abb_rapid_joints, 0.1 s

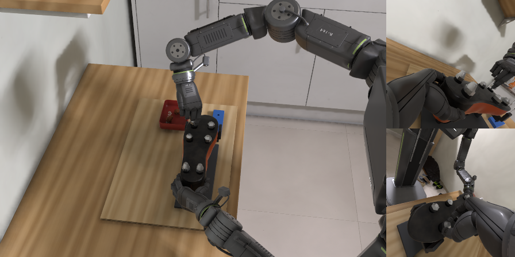R joints 100 36 -124 59 149 -80 -109, 556 -236 161, 0 0 -100, -43 90 0, 6, tips 13 26 104, 13 52 105, 6 38 53, -9 36 47, -18 35 43. L joints 18 14 -34 93 62 -29 41, 532 -58 107, -1 -97 -26, -100 1 0, 59, tips 13 -5 105, 18 -77 106, 3 -76 106, -10 -75 102, -23 -73 92. Torso joints 715. Base. Camera 408 816 1118, 10 -72 -68, -99 -14 0
T_ROB_R: MoveAbsJ [99.9,36.2,-123.7,59.0,149.4,-79.9,-108.8], vmax, fine, tool0;
T_ROB_R: g_MoveTo 5.8;
T_ROB_R: Set_thumb [12.7,26.5,104.2];
T_ROB_R: Set_index [12.9,51.9,104.9];
T_ROB_R: Set_middle [5.8,37.9,53.0];
T_ROB_R: Set_ring [-8.7,35.6,47.0];
T_ROB_R: Set_little [-18.1,34.6,43.2];
T_ROB_L: MoveAbsJ [18.1,14.3,-33.8,93.4,61.5,-28.7,41.0], vmax, fine, tool0;
T_ROB_L: g_MoveTo 59.3;
T_ROB_L: Set_thumb [13.1,-4.8,104.8];
T_ROB_L: Set_index [17.5,-77.2,105.9];
T_ROB_L: Set_middle [3.4,-76.3,105.5];
T_ROB_L: Set_ring [-10.4,-74.6,101.8];
T_ROB_L: Set_little [-23.2,-72.7,92.4];
Set_torso [714.8];
Set_base [0.0,0.0,0.0];

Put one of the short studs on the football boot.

T_ROB_R: MoveAbsJ [98.8,36.1,-123.2,58.5,148.9,-79.5,-109.2], vmax, fine, tool0;
T_ROB_R: g_MoveTo 0.0;
T_ROB_R: Set_thumb [13.9,40.4,99.7];
T_ROB_R: Set_index [15.0,38.5,100.2];
T_ROB_R: Set_middle [5.8,37.4,53.7];
T_ROB_R: Set_ring [-8.4,35.3,46.9];
T_ROB_R: Set_little [-17.7,34.6,43.2];
T_ROB_L: MoveAbsJ [18.1,14.3,-33.8,93.3,61.5,-28.6,41.0], vmax, fine, tool0;
T_ROB_L: g_MoveTo 44.3;
T_ROB_L: Set_thumb [14.6,-35.9,99.7];
T_ROB_L: Set_index [17.1,-61.6,106.0];
T_ROB_L: Set_middle [3.3,-66.6,104.6];
T_ROB_L: Set_ring [-10.4,-70.6,101.3];
T_ROB_L: Set_little [-23.6,-73.7,91.6];
Set_base [0.1,0.0,0.0];
